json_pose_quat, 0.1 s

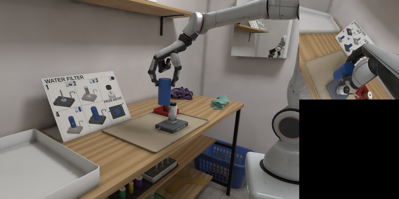R 558 -125 1074, 0 -1 -100, 98 19 0, 49, tips 21 31 176, 34 101 178, 8 100 178, -14 60 80, -31 59 72. Base. Camera 282 806 1240, 34 -91 -25, -93 -35 2
{"arm": {"position": [0.558, -0.125, 1.074], "rotation": [0.004, 0.637, 0.771, -0.002], "gripper": 0.049, "thumb": [0.021, 0.031, 0.176], "index": [0.034, 0.101, 0.178], "middle": [0.008, 0.100, 0.178], "ring": [-0.014, 0.060, 0.080], "little": [-0.031, 0.059, 0.072]}, "base": [0.000, 0.000, 0.000]}

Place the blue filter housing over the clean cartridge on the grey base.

{"arm": {"position": [0.548, -0.174, 1.076], "rotation": [0.001, 0.637, 0.771, -0.003], "gripper": 0.034, "thumb": [0.024, 0.058, 0.170], "index": [0.032, 0.087, 0.175], "middle": [0.008, 0.086, 0.173], "ring": [-0.014, 0.060, 0.079]}}
